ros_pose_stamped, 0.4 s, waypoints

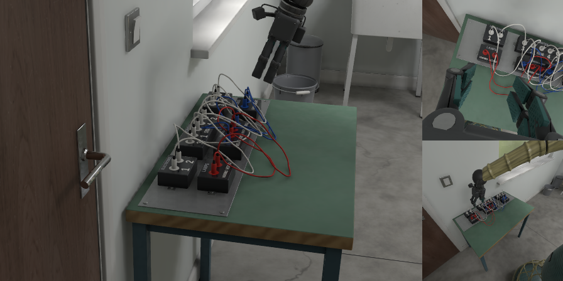R 795 25 312, 33 -3 -94, -14 -99 -2, 67. Camera 845 1581 802, 5 -91 -40, -100 -6 2
pose: {position: {x: 0.7952, y: 0.0253, z: 0.3118}, orientation: {x: 0.983, y: -0.072, z: 0.168, w: 0.002}}
gripper: {position: 0.0668}

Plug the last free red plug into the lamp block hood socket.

pose: {position: {x: 0.7886, y: 0.0264, z: 0.3113}, orientation: {x: 0.983, y: -0.073, z: 0.166, w: 0.002}}
